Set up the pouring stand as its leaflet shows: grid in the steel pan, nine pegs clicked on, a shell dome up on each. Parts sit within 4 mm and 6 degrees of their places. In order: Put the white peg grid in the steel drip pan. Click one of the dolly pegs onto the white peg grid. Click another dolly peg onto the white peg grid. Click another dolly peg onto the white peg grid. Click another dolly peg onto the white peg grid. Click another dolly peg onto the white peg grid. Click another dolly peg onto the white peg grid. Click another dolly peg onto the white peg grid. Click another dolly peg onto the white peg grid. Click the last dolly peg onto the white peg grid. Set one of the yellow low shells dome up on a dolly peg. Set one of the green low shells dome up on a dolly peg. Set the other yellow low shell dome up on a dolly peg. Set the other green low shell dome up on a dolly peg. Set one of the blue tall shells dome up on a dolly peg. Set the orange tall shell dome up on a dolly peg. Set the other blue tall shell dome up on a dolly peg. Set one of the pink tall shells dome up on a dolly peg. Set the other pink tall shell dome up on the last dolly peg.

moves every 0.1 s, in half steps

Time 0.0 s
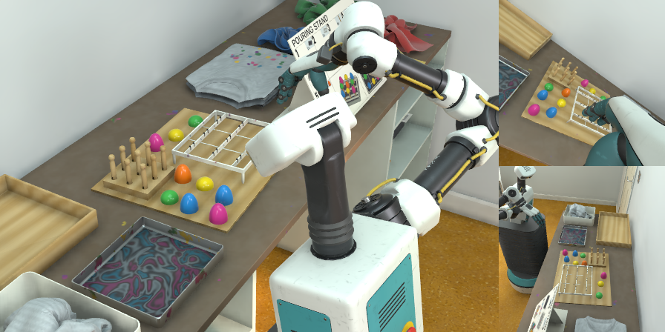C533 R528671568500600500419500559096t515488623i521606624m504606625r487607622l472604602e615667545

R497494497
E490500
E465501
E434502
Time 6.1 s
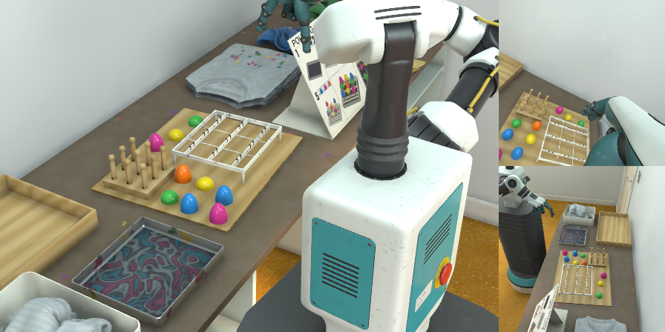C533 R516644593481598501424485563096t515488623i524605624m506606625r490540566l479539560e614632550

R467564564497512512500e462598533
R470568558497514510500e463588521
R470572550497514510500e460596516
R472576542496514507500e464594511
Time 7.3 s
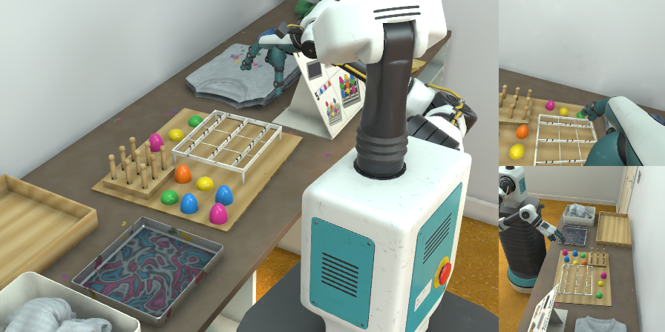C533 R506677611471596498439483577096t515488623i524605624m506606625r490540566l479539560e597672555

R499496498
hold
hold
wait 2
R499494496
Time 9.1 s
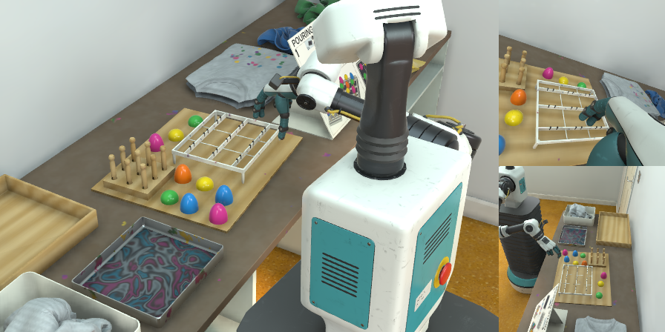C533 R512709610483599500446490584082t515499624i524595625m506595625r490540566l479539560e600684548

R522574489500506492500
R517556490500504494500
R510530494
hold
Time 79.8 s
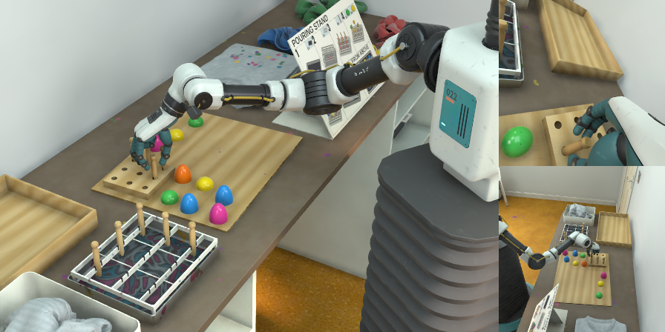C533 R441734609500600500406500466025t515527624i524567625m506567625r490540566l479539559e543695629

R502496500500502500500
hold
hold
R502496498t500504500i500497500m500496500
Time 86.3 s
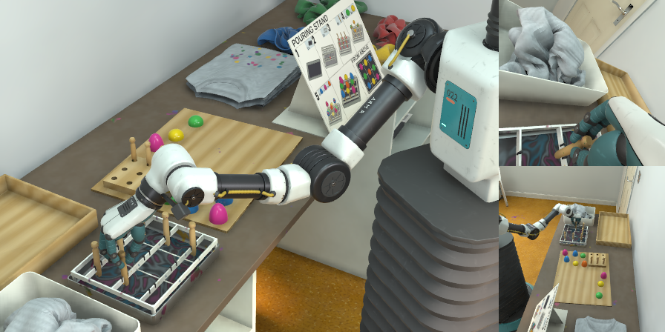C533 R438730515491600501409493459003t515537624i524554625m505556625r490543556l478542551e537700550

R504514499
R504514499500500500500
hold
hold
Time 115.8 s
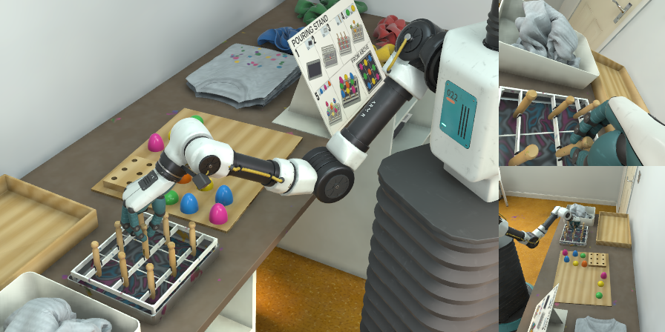C533 R447726531494600501410495456003t515537624i524553625m506556625r490543556l478542551e542709562

R502518498
R504520499
R504520499502500500500
R504522499
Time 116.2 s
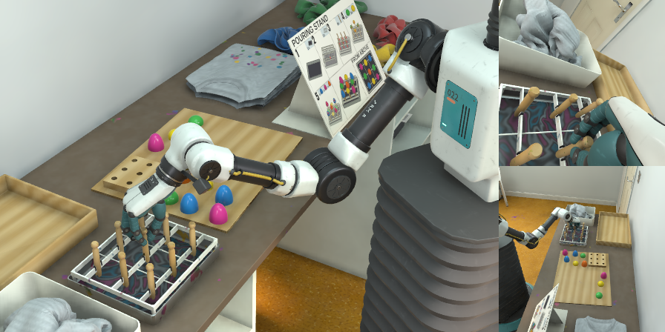C533 R447729531493600501411494456003t515537624i524553625m506556625r490543556l478542551e542710562

R504526499
hold
R504514501
hold
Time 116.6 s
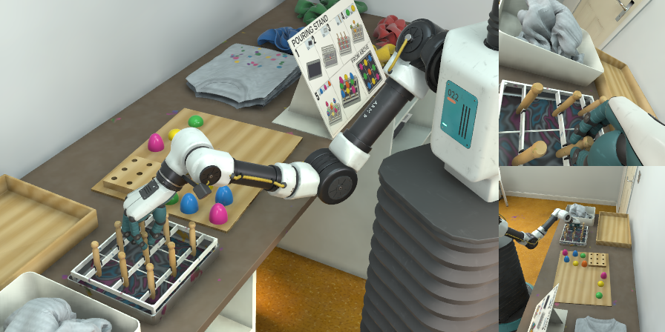C533 R447731531493600501411494456003t515537624i524553625m506556625r490543556l478542551e543710562

hold
R502500500
R502492500
R500490502
R498490502
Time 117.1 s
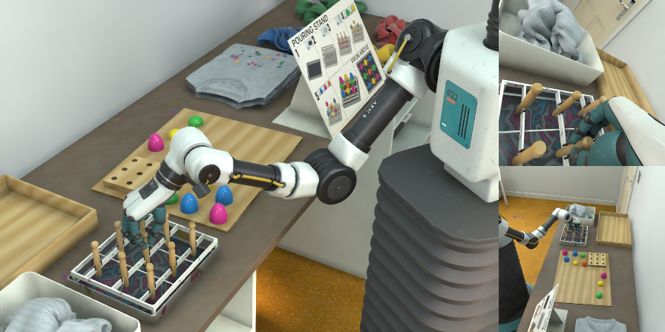C533 R447731531494600502410495456003t515537624i524553625m506556625r490543556l478542551e543710562

hold
R502492500
hold
hold
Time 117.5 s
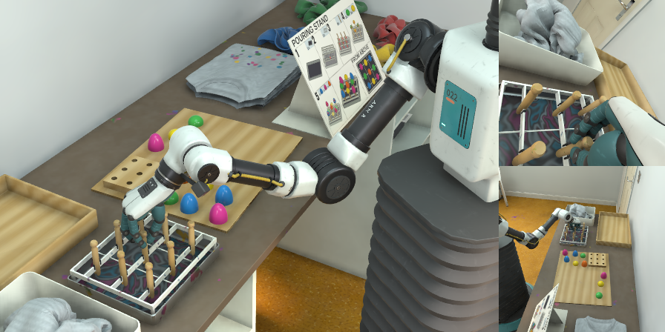C533 R446731531494600502410495456003t515537624i524553625m506556625r490543556l478542551e542710562

R504494499500502500500t500514495m500491495
hold
R502498500
R502500498
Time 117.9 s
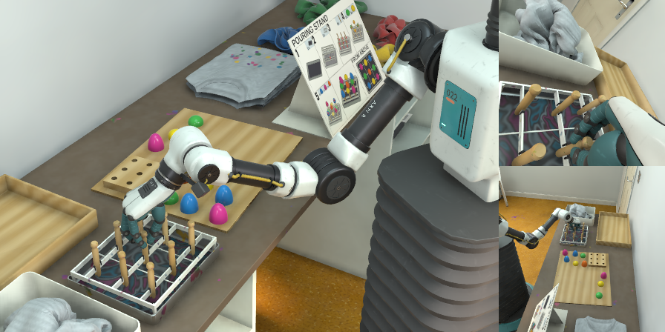C533 R446731531494600502410495456003t515537624i524553625m506556625r490543556l478542551e542710562

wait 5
R504500499
hold
hold
R504496499
R502494500
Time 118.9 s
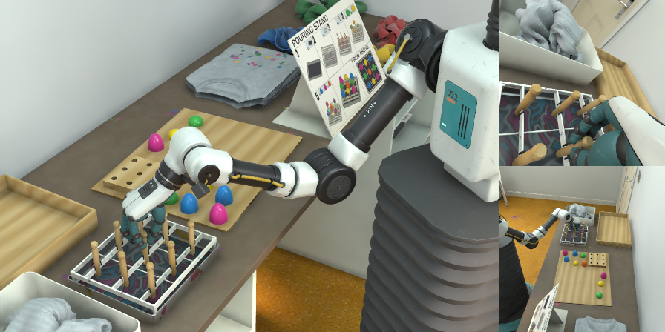C533 R446731531494600502410495456003t515537624i524553625m506556625r490543556l478542551e542710562

hold
R502494498500502500500
hold
hold
R502494500
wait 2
R502494500500502502500
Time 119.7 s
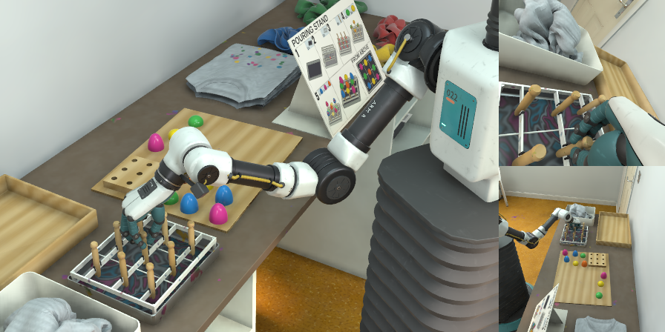C533 R446731531494600502410496457003t515537624i524553625m506556625r490543556l478542551e542710562

hold
R502496500500502500500
R502498500
hold
hold
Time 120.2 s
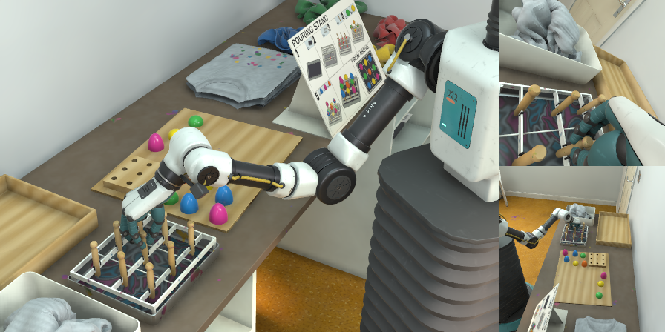C533 R446731531494600502409496458003t515537624i524553625m506557625r490543556l478542551e542710561

R504496499
R504494499
R502494500500502500500
hold
hold
R504494499
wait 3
R502494500500502502500
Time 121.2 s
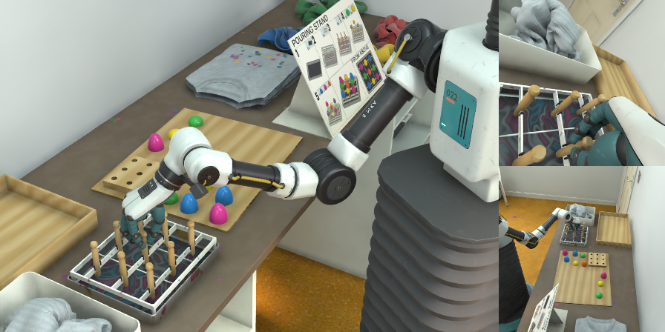C533 R446731531494600502409496459003t515537624i524553625m506557625r490543556l478542551e543710561

hold
R502496500
R502498500
hold
Rt501514495i498494498m499490495
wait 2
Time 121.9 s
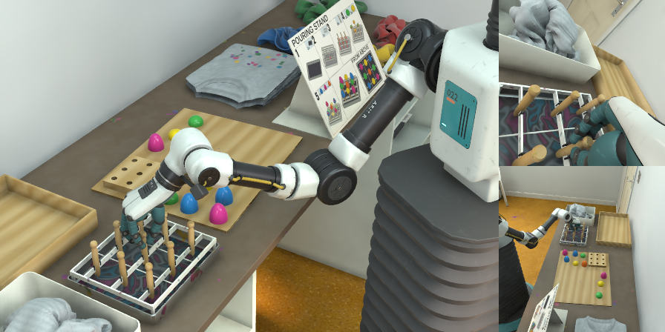C533 R446731531494600502409495460004t515536624i524554625m506557625r490543556l478542551e543710561

Rt501507498i499497499m500495498
Rt501500500i501500500m501500500
Rt500498500i500502500m500502500
Rt500496500i500504500m500504500
Rt500490500i500514500m500511500r500499502l500499501
Rt500477500i501523500m500522500r500497503l501497503
Rt500481500i500523499r500499505l501498505
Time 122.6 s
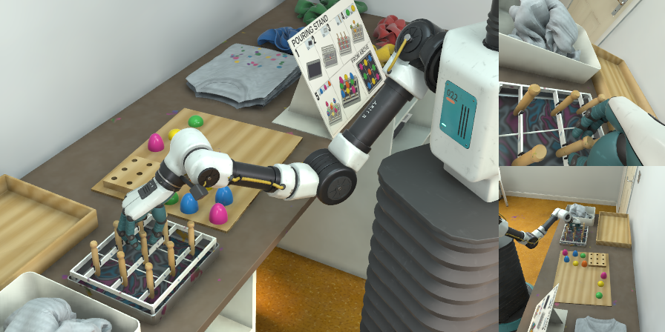C533 R446731531494600502408495460028t515525624i524567626m506569625r490542558l478540552e543710561

Rt500488500i499514499r500499503
Ri499505500m500503500r500500502l500500502
Rr500500502l500500502
Rr500500502
Ri500499500r500500502
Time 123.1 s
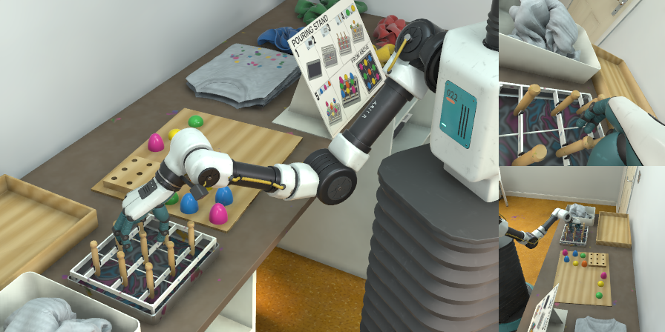C533 R446731531494600502408495460053t515513624i523581625m506580625r490541563l478539557e543710561

Rr500500502l500500502
Rr500500502
R502484500r500500502
R504462499l501500501
R500442508500498500500r500499501
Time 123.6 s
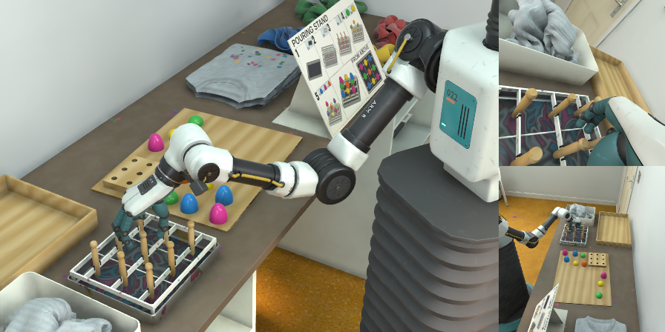C533 R446727531494600502409495460053t515513624i523580625m506580625r490541565l479539559e542709561

R495432522500494500500
R486434546502484500500
R482444572502472500500
R482458590502464502500
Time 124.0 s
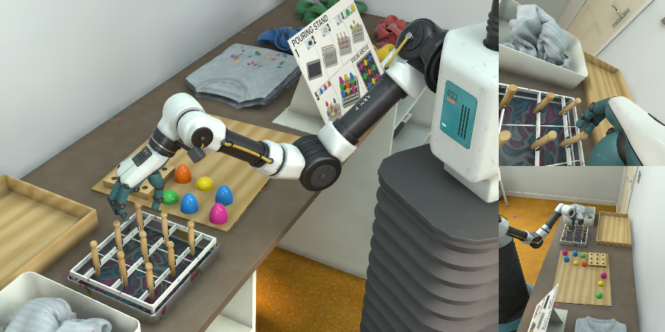C533 R443716542493600502414496448053t515513624i523580625m506580625r490540566l479539559e535706568

R487472597502460502500
R496484597502460502500
R504492598502460500500
R516500599500460498500
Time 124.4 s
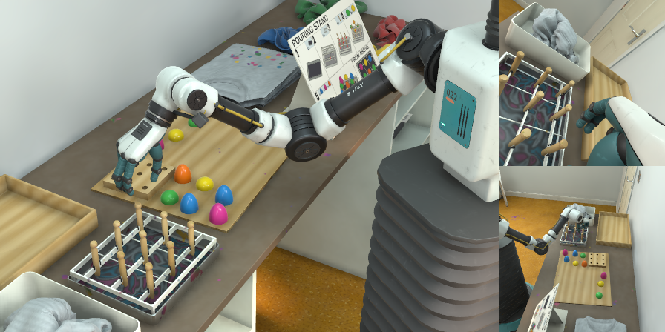C533 R442714561492600502432496427053t515513624i523580625m506580625r490540566l479539559e530702591

R527512600499460496500
R537522600497462497500
R545532598497464495500
R552538595497468495500
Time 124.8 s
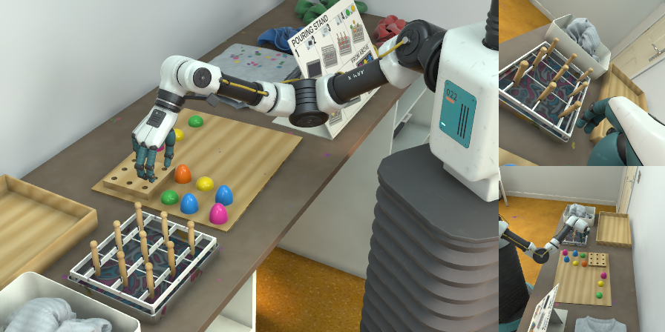C533 R450719580495600499452497412053t515513624i523580625m506580625r490540566l479539559e534696617

R558544591497472495500
R563548586497474495500
R568548583499476494500
R566548575501480496500
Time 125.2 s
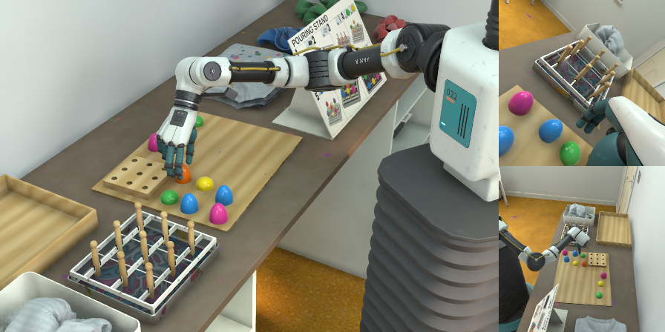C533 R462729597498600498468497405053t515513624i523580625m506580625r490540566l479539559e544686639

R562548566503482497500
R553548552503486497500
R539546534502490498500
R523534519502494498500
